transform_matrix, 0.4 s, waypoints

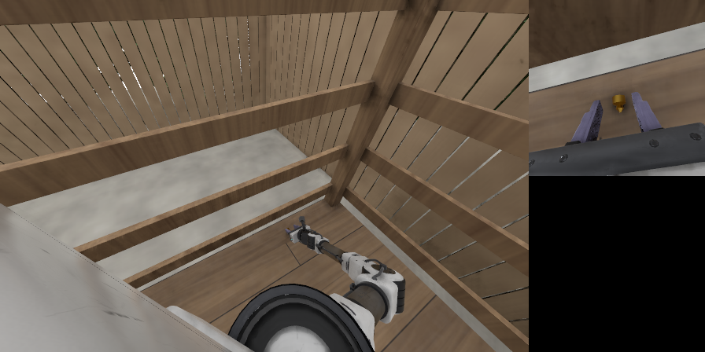R 761 90 73, 46 56 -69, 78 -63 0, 46. Base. Camera 244 32 1006, 64 28 -71, 40 -92 0
matrix: 0.432 0.777 0.457 0.761 0.538 -0.629 0.561 0.090 0.723 0.004 -0.690 0.073; gripper: 0.046
base: 0.000 0.000 0.000

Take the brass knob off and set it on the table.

matrix: 0.422 0.756 0.501 0.771 0.492 -0.655 0.574 0.103 0.762 0.004 -0.648 0.016
